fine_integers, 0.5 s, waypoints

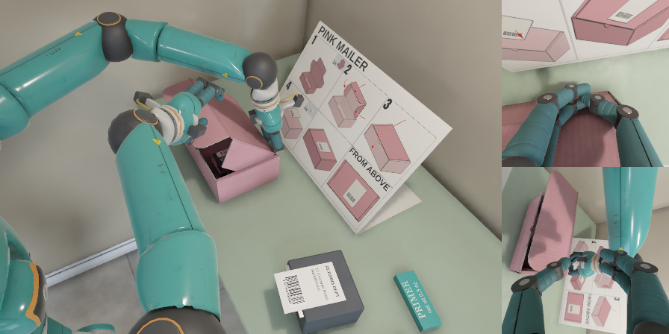R 466 297 268, 46 73 -51, 47 29 83, 43, tips 0 -30 145, 12 29 147, -12 29 146. L 620 356 71, 18 4 -98, 8 -100 -2, 0, tips 0 0 139, 12 -1 144, -12 -1 144. Base. Camera 441 -261 763, 12 62 -77, 98 -20 -1
46553,29731,26841,10148,23941,14571,4258,0,-3049,14515,1151,2918,14665,-1152,2921,14637,61996,35605,7081,-30951,-1197,-2847,0,0,33,13935,1152,-69,14427,-1152,-70,14434,0,0,0

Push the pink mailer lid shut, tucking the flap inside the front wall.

45878,29888,25542,10229,23891,14470,4250,0,-3075,14499,1152,2848,14659,-1151,2842,14631,61997,35596,7089,-30954,-1197,-2851,27,0,726,14252,1151,-467,14713,-1151,-514,14712,22,-17,2
